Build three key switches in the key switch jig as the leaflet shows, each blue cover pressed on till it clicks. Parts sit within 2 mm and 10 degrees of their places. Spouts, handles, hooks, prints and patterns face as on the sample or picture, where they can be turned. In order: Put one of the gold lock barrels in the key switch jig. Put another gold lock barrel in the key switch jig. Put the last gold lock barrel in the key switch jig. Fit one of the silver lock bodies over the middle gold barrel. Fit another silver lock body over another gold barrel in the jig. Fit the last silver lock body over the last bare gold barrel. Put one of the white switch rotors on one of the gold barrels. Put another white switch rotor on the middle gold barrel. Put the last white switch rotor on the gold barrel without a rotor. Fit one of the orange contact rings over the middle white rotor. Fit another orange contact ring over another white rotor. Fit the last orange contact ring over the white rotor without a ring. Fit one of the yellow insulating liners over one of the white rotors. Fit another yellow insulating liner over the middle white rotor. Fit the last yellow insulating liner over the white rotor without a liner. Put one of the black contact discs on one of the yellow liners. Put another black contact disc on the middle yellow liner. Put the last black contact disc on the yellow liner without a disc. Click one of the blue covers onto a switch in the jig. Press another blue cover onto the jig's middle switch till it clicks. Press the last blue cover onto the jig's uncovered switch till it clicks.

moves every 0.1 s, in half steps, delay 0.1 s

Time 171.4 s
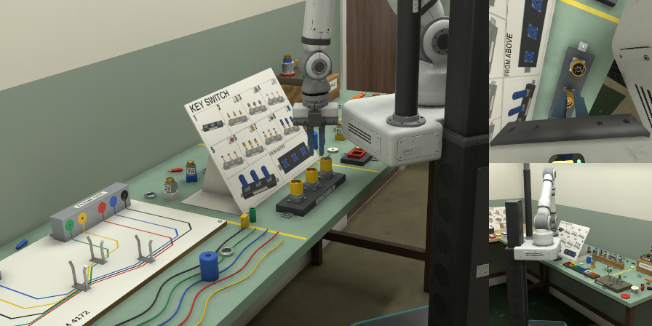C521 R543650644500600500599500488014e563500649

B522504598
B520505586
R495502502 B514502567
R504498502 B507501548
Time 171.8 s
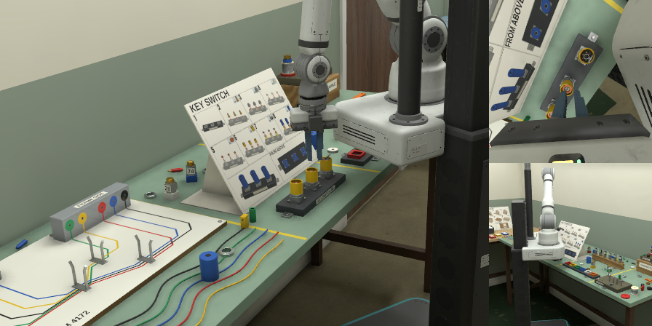C521 R541650636500600500600500507014e560500645

hold
R495502502
R499502502500502500500
hold
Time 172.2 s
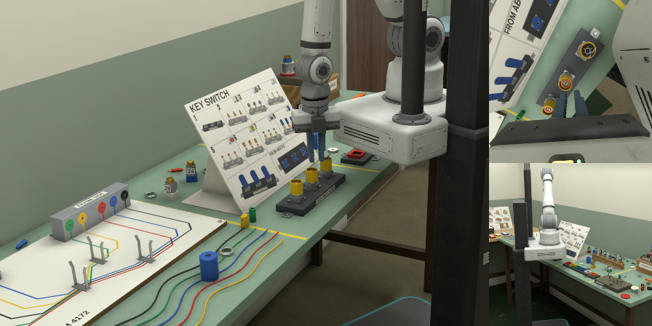C521 R542650633500600500599500513014e560500643

R499500502
hold
hold
hold
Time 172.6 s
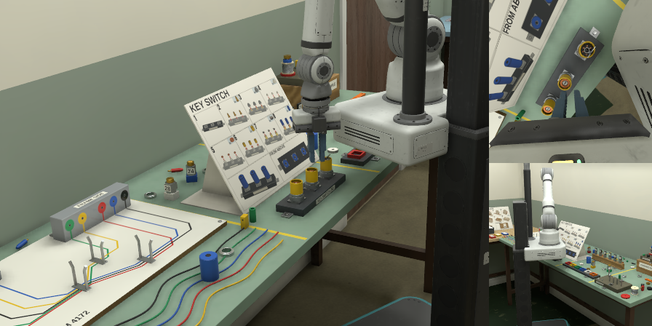C521 R543650633500600500599500512014e560500643

hold
hold
hold
R490492504500500500523 B500500500
R476480512501502498500
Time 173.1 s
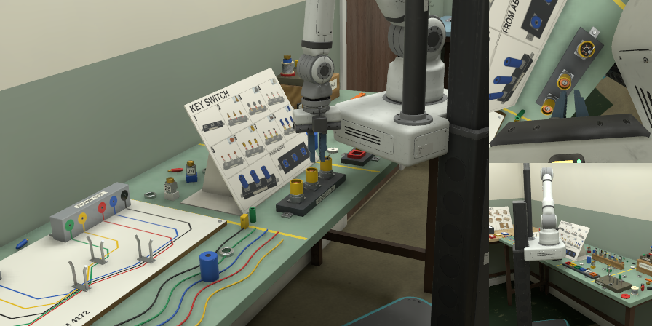C521 R543650633500600500599500512014e560500643

R460460533500504500500
R452444558500506500500
R456432586500506500500
R464426602500508500500
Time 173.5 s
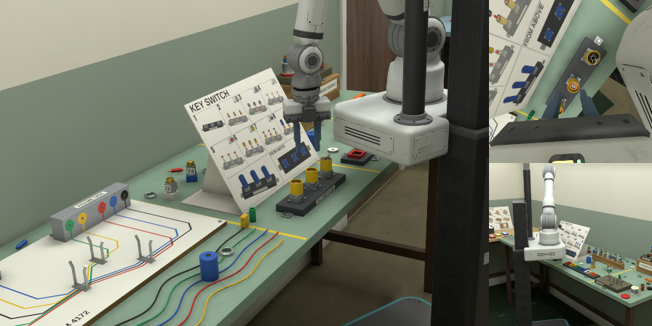C521 R536643639500600500600500510037e564496651

R474422610500508500500
R481420613502508501500
R487420616502506501500
R489422616502506501500
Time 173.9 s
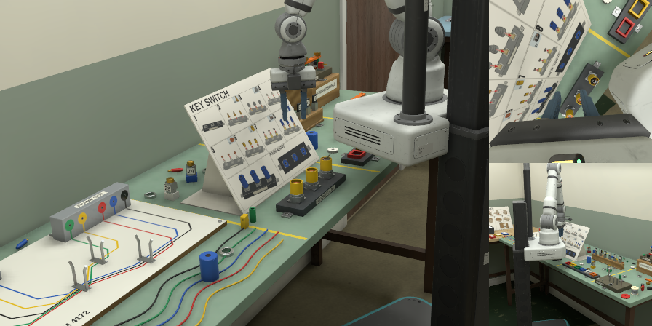C521 R530627661500600499600500504037e576488667

R493422616501508498500
R493422616503508499500
R495426617503508499500
R494434619502506501500
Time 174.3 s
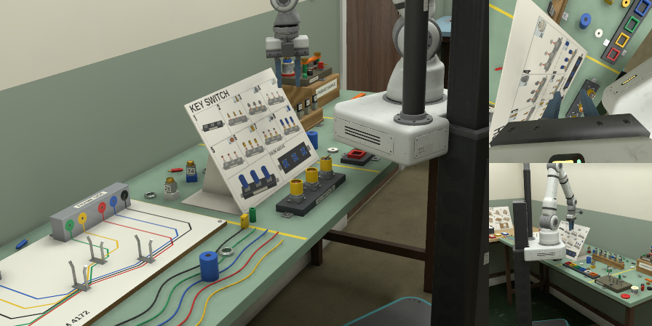C521 R528611684500600499600500499037e590484674

R495456628500508500500
R496480635503508499500
R497502639503508499500
R497516637503508499500
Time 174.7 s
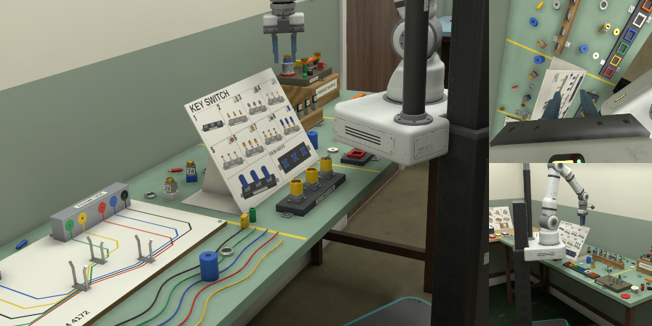C521 R528602709500600499600500494037e593484679

R497538633500510500500
R497558628502508501500
R498570625503508499500
R498570625503508499500
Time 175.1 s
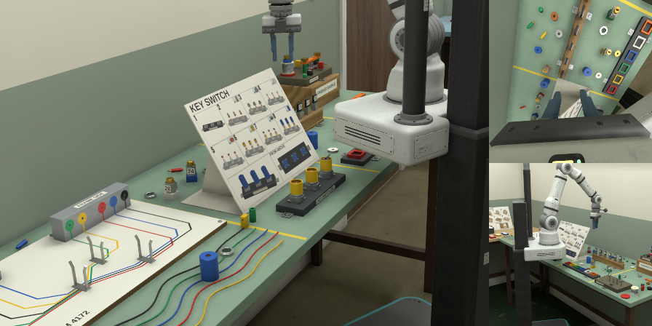C521 R527608736500600499599500488037e583489693

R499570623502508501500
R496572624502508501500
R496572624502508501500
R496572624503508499500
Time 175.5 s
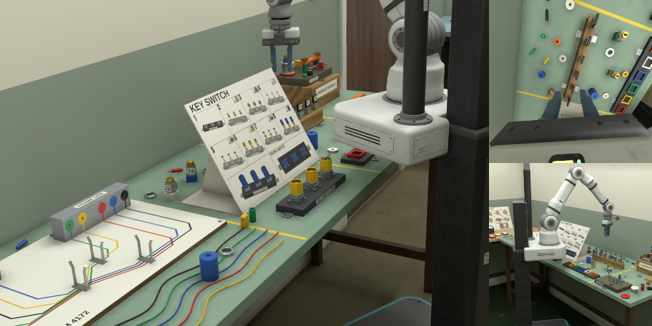C521 R527621761500600499598500483037e573499712

R496572624502508501500
R495572621502508501500
R493572622502508501500
R493572622502508501500
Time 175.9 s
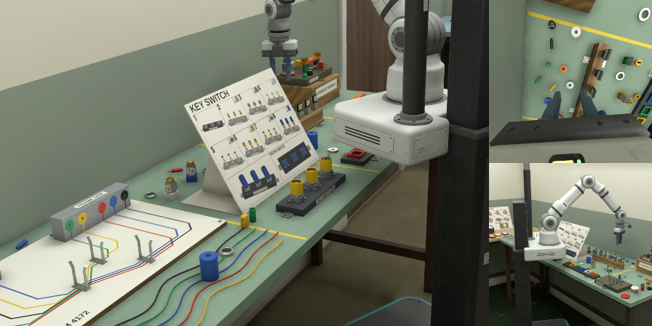C521 R527635786500600499597500477037e568514730

R491572622500508500500
R492570618500508500500
R491562605503506499500
R491552585503504499500
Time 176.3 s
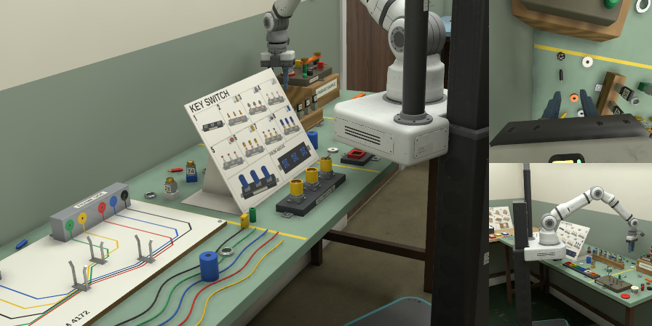C521 R525649810500600499596500472037e565536747

R493536558502504501500
R494524534
R498510516
hold
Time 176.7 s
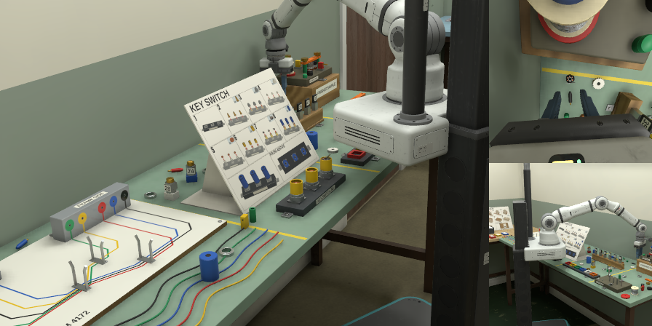C521 R524656823500600499595500469037e564551754

hold
hold
R500514500
R503530499
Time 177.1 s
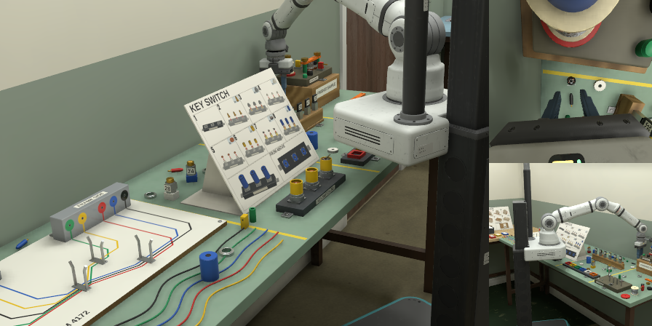C521 R524657824500600500595500469037e564552754

R503546499500502500500
R503552499
R500550500
R501542498
